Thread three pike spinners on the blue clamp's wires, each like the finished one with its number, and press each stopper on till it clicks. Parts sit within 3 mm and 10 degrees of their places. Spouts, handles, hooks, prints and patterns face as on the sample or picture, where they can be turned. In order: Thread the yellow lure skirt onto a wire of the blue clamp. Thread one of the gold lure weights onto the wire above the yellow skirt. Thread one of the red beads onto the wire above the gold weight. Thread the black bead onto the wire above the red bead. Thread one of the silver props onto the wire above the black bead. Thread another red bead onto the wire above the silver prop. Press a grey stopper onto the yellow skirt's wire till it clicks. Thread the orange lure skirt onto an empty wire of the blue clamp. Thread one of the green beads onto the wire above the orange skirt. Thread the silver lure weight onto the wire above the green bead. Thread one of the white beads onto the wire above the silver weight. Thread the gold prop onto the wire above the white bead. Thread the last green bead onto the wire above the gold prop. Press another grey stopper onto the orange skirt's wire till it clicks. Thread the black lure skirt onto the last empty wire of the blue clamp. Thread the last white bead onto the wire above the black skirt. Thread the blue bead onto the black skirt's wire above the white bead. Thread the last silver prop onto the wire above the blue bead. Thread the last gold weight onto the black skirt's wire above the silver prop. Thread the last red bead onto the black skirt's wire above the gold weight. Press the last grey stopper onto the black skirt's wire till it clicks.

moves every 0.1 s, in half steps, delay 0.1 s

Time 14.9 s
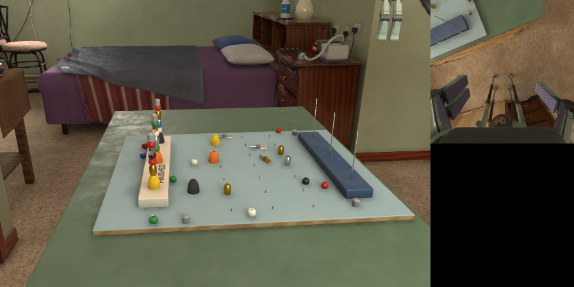C521 R604527503500600500526500597120e663506558

hold
R500502500
Re501494504
Re501488507
Re502482509
Re504484510
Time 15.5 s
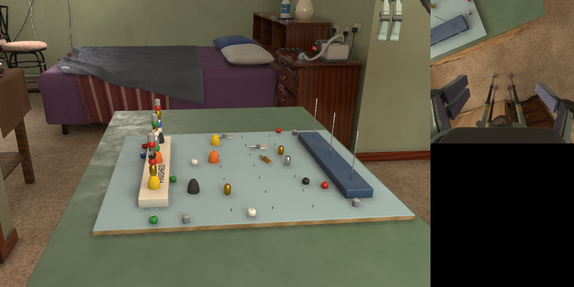C521 R604527503500600500526500597120e663505559

R500500500e502484509
R500498500e502488506
hold
hold
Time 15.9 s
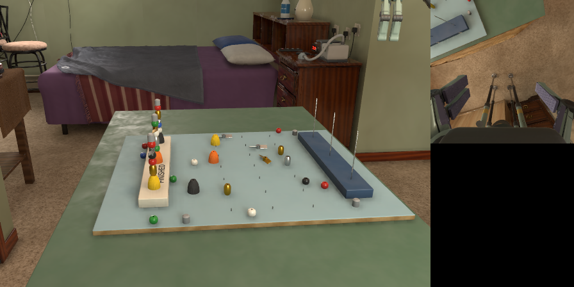C521 R604527503500600500526500597120e664502560

hold
hold
hold
B506501505
B517504515
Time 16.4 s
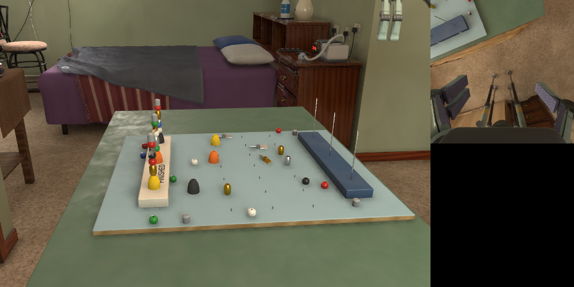C521 R604527503500600500526500597120e664502560

B531507527
B543510537
B553513545
B558515550
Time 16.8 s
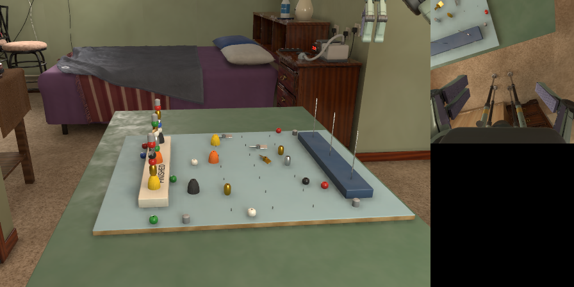C521 R587527493500600500518500598120e646502556

B562516554
B562516554
B560515553
B552513546
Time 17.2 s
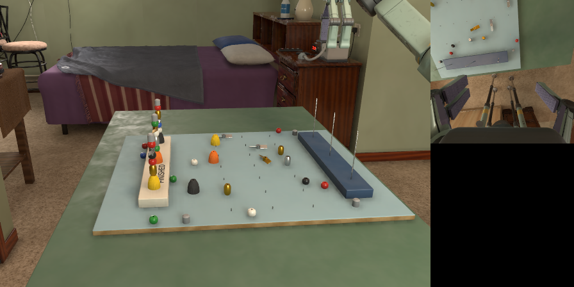C521 R558527469500600500502500600120e608502541

B544511539
B533508529
B519505517
B507502507
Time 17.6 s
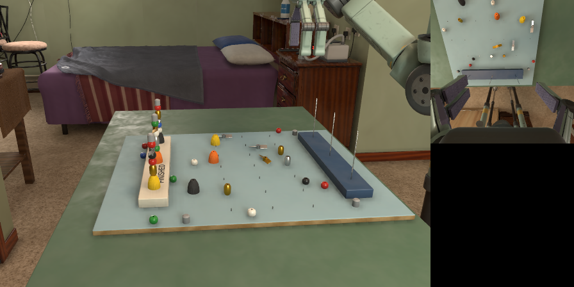C521 R542527450500600500492500600120e581502525

hold
hold
hold
hold
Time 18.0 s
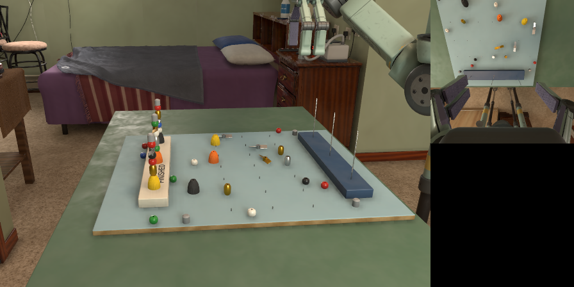C521 R542527449500600500491500600120e578502524

hold
R493506504500508500460
R481516509500516500460
R469526513500526500460
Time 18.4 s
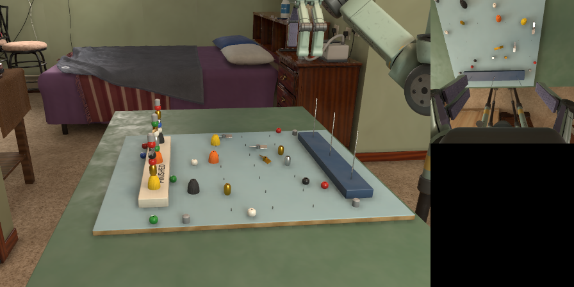C521 R541528450500600500495500600119e579502524

R463532516500532500460
R460536518500536500460
R458536518498538501460
R458536518498538501460
